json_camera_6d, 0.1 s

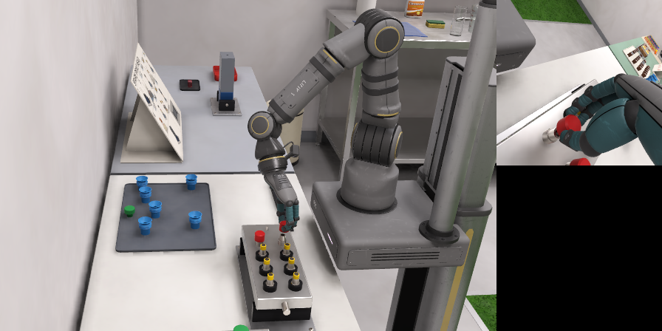R 80 127 1278, -6 89 45, 40 43 -81, 14, tips 13 27 104, 21 54 105, 5 54 105. Base. Camera 812, 5 -89 -45
{"arm": {"position": [0.080, 0.127, 1.278], "rotation": [0.916, -0.131, 0.378, 0.396, 0.430, -0.811], "gripper": 0.014, "thumb": [0.013, 0.027, 0.104], "index": [0.021, 0.054, 0.105], "middle": [0.005, 0.054, 0.105]}, "base": [0.000, 0.000, 0.000]}

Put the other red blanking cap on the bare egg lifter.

{"arm": {"position": [0.078, 0.130, 1.280], "rotation": [0.917, -0.131, 0.378, 0.396, 0.430, -0.811], "gripper": 0.000, "thumb": [0.015, 0.047, 0.097], "index": [0.018, 0.043, 0.101], "middle": [0.005, 0.044, 0.101]}, "base": [0.000, 0.000, 0.000]}
